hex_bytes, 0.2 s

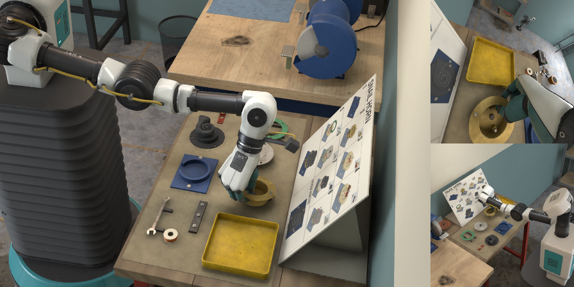R 72 969 928, 15 97 17, -63 23 -74, 0, tips 15 36 123, 17 49 123, 6 45 63, -10 41 57, -22 42 51. Base. Camera 1010, 0 65 76, 100 0 0

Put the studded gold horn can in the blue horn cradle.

7FB7D2746934800802FFF800800800800800800800800800800800800800800800800800800
